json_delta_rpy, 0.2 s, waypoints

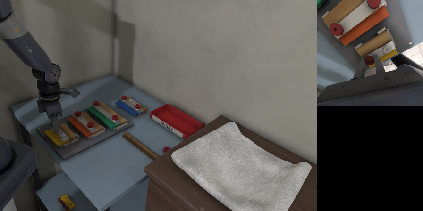R 295 -89 54, 0 0 -100, -76 -65 0, 26. Camera -380 -543 652, 84 9 -53, 17 -98 10

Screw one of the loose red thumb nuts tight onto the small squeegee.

{"arm": {"position": {"x": 0.0, "y": -0.5, "z": 0.1}, "rotation": {"roll": 0.1, "pitch": 0.0, "yaw": -53.1}, "grip": 0.00}}
